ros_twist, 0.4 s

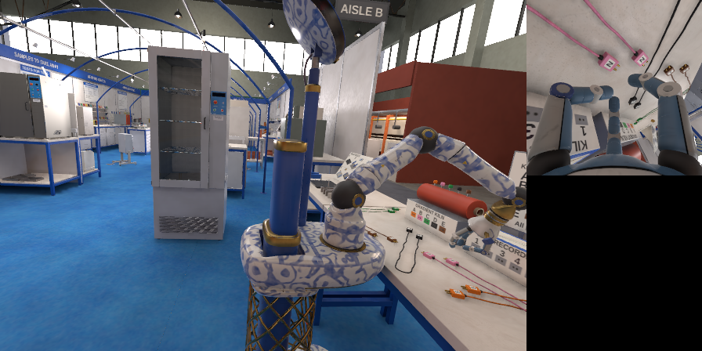R 520 -14 925, -16 43 -89, -37 81 46, 27, tips 0 -10 133, 27 15 146, -20 11 146. Base. Camera -327 -796 1325, 11 97 -20, 99 -10 6

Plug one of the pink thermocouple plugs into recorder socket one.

twist: {linear: {x: -0.007, y: -0.010, z: -0.050}, angular: {x: 0.00, y: 0.00, z: -0.02}}
gripper: {position: 0.027}
thumb: {thumb_x: 0.000, thumb_y: 0.000, thumb_z: 0.000}
index: {index_x: 0.000, index_y: 0.000, index_z: 0.000}
middle: {middle_x: 0.000, middle_y: 0.000, middle_z: 0.000}
cmd_vel: {linear: {x: 0.000, y: 0.000}, angular: {z: 0.000}}
